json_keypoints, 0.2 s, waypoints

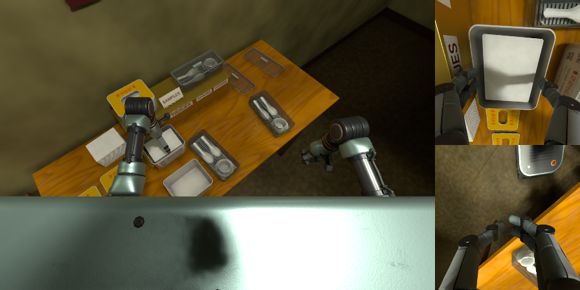R 365 -361 145, -1 0 -100, 8 100 0, 5, tips 0 -11 145, 12 11 147, -12 11 147. L 466 246 108, 0 0 -100, -77 -63 0, 101, tips 0 60 146, 12 -58 147, -12 -58 147. Base. Head 0 65. Camera 113 -1 834, 42 0 -91, 0 -100 0
{"right": {"points": [365.6, -360.9, 265.4, 363.6, -373.1, 145.4, 365.7, -348.1, 145.5], "thumb": [0.0, -11.4, 145.4], "index": [11.5, 10.7, 147.0], "middle": [-11.5, 11.0, 146.6]}, "left": {"points": [466.1, 245.2, 227.8, 419.0, 207.1, 107.7, 513.1, 283.9, 107.9], "thumb": [0.0, 60.3, 145.8], "index": [11.5, -58.2, 147.1], "middle": [-11.5, -58.2, 147.2]}, "base": [0.0, 0.0, 0.000], "head": [0.000, 1.140]}

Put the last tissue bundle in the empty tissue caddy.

{"right": {"points": [365.1, -360.2, 265.7, 363.9, -372.7, 145.7, 365.7, -347.9, 145.7], "thumb": [0.0, -11.5, 145.4], "index": [11.5, 10.8, 147.0]}, "left": {"points": [466.1, 245.1, 233.8, 419.1, 207.2, 113.7, 513.0, 283.9, 113.9], "thumb": [0.0, 60.4, 145.7], "index": [11.5, -58.6, 147.0], "middle": [-11.5, -58.6, 147.2]}, "base": [-0.2, -1.1, 0.000], "head": [-0.008, 1.140]}
